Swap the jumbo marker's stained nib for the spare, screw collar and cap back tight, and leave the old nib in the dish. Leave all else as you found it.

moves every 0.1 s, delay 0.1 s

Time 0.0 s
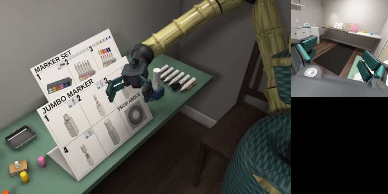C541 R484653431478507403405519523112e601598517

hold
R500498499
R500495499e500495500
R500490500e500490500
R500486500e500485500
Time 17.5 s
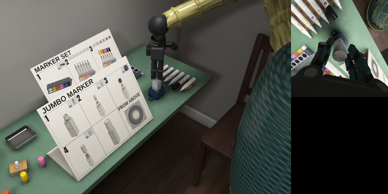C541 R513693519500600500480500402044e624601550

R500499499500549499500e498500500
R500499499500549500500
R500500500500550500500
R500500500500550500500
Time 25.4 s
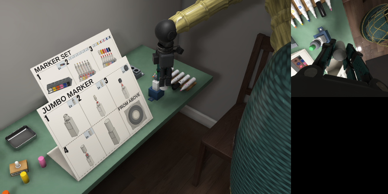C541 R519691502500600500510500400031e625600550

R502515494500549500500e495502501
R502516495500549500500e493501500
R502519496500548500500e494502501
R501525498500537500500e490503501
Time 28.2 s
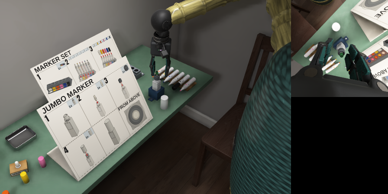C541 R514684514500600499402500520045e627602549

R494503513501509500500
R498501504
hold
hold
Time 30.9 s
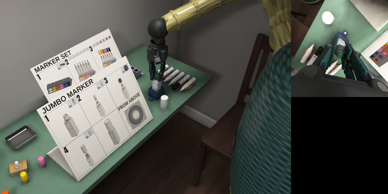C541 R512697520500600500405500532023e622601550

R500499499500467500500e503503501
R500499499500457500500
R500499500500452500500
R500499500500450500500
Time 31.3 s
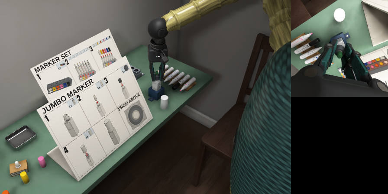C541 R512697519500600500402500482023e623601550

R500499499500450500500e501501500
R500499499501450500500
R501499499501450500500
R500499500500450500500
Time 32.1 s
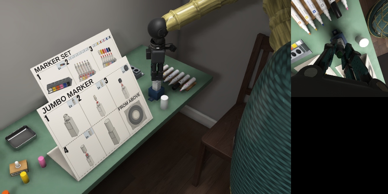C541 R512696519500600500514500401023e623601550

R501499500500450500500
R501499499501450500500e501502500
R500499499501449500500
R500499500500449500500
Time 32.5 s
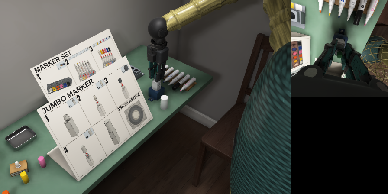C541 R512696519500600500579500438023e623601550

R500499500500450500500
R500499499501450500500e499501500
R500499499501450500500
R500499500500450500500
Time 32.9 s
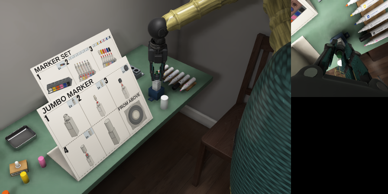C541 R512696519500600500599500510023e623601550

R500499500500451500500
R500499499501455500500e499501500
R500499499501462500512
R500499500500478500500
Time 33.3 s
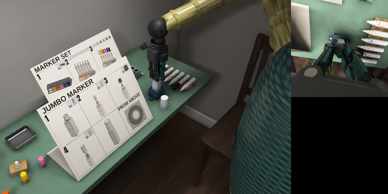C541 R512696519500600500569500572023e623601550

R500499500500493500500
R500500499500499500500
R500500499500502500500
R500500499500516500500
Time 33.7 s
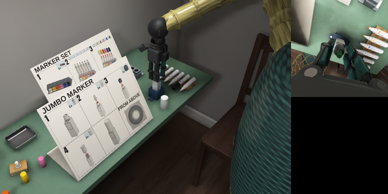C541 R512696519500600500559500580035e623601550

R500499499500532500500
R500499499500542500500
R500499499500547500500e501502500
R500500499500550500500
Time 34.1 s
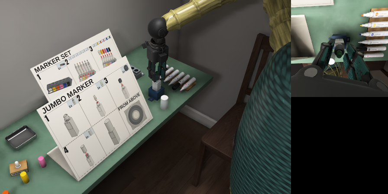C541 R512696519500600500591500542035e623600550

R500500500500551500500
R500499500500550500500e500501500
R500499499500550500500
R500500499500550500500
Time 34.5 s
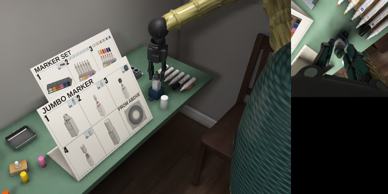C541 R512696520500600500594500467035e623601550

R500500499500550500500e500500500
R500500499500550499500
R500499500500550499500e498500500
R499499500500550500500
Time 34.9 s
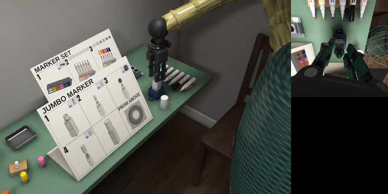C541 R512696519500600500546500411035e623601550

R500500499500550500500
R500499499500551500500e500501500
R500499499500551500500
R500500499500550500500
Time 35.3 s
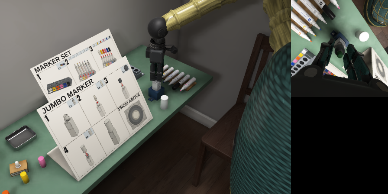C541 R512696519500600500471500404035e623601550

R500500499500550500500e499501500
R500499499500550500500
R500499500500550500500
R500499500500550500500
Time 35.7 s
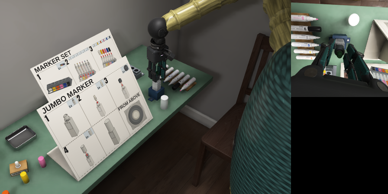C541 R512696519500600500413500451035e623601550

R500500499500549500500e500501500
R500500499500545500500
R500500500500538500500
R500499500500522500500
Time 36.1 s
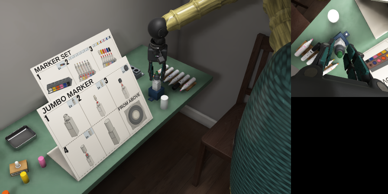C541 R512696520500600500402500519035e623601550

R500499499500507500500
R500500499500501500500
R500500499500500500465
hold
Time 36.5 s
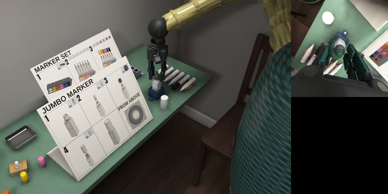C541 R512696520500600500405500532035e623601550

hold
hold
R500499499500497500500
R500499499500484500500e500502500
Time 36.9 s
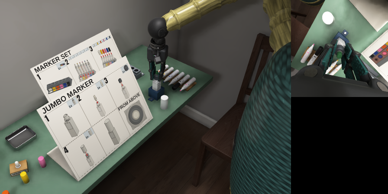C541 R512696519500600500405500531023e623601550

R500499500500469500500
R500499500500458500500
R500499499501452500500e499500500
R500499499501451500500
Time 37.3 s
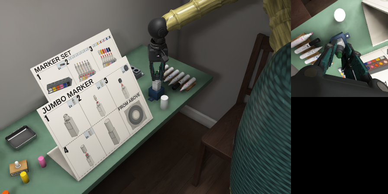C541 R512696520500600500402500481023e623601550

R500499499500450500500
R500499500500450500500e500501500
R500499500501450500500
R500499499501450500500
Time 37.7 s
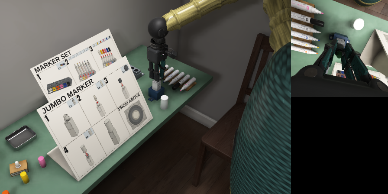C541 R512696520500600500441500419023e623601550

R500499499500449500500e500500500
R500499500500449499500
R500499500500450500500
R500499499501450500500e499501500
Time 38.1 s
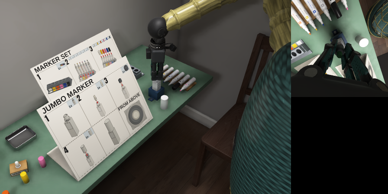C541 R512696520500600500515500401023e623601550

R501499499501450500500
R500499499500450500500
R500499500500450500500
R500499500501450500500e500501500
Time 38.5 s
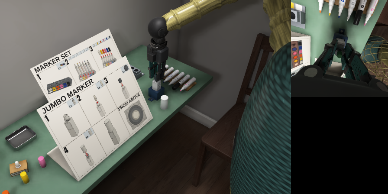C541 R512696519500600500579500438023e623601550

R500500499501449500500
R500500499500449500500
R500499500500450500500
R500499500500450500500e500501500
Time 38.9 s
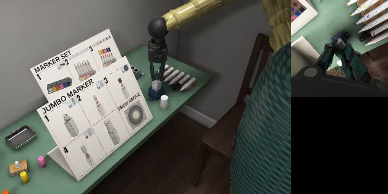C541 R512696519500600500599500510023e623601550

R500499499501451500500
R500499499501455500500
R500499499500462500513e500501500
R500499500500478500500
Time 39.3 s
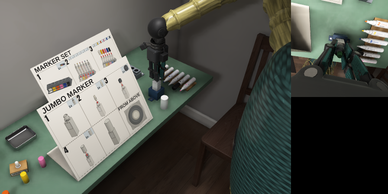C541 R512696519500600500569500572023e622600550

hold
R500500499500499500500
hold
hold
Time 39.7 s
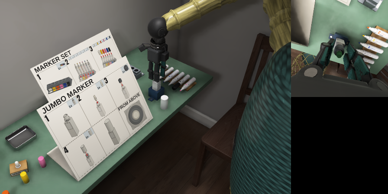C541 R512696519500600500559500581036e623601550

hold
R500499500500516500500
R500499500500533500500
R500499499500543500500
R500500499500548500500e500501500
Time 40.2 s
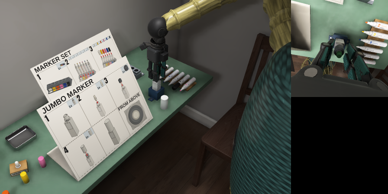C541 R512696520500600500577500564036e623601550

R500500499500550500500
R500500499500550500500e500501500
R500499499500550500500
R500499499500550500500e500502500
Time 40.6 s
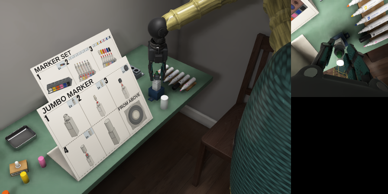C541 R512696519500600500600500495036e623601550

R500499500500550500500
R500500500500550499500
R500500499500550499500e498499500
R500499499500550500500
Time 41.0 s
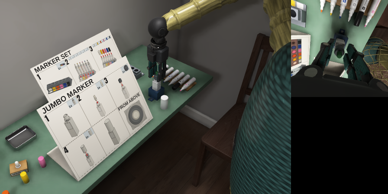C541 R512696520500600500569500427036e623601550

R500499499500550500500
R500499499500550500500e499500500
R500500499500551500500
R500500500500551500500
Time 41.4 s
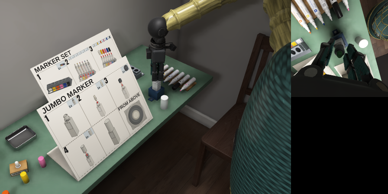C541 R512696519500600500500500400036e623601550

R500499500500550500500e500501500
R500499499500550500500
R500500499500550500500
R500500499500550500500e499501500
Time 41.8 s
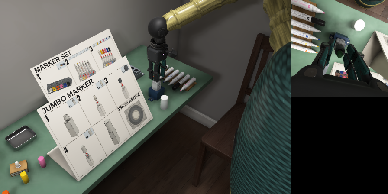C541 R513696519500600500430500429036e623601550

R500499499500550500500
R500499500500549500500
R500499500500545500500e501501500
R500500499500538500500
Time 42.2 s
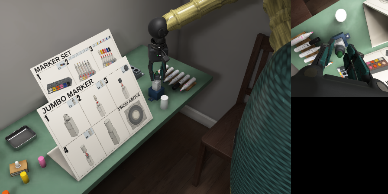C541 R513696520500600500400500496036e623601550

R500500499500522500500
R499499499500507500500
hold
R500500500500500500464
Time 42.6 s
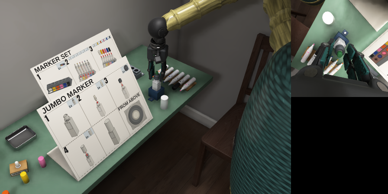C541 R512696519500600500405500532036e623601550

hold
hold
hold
R500499499500497500500
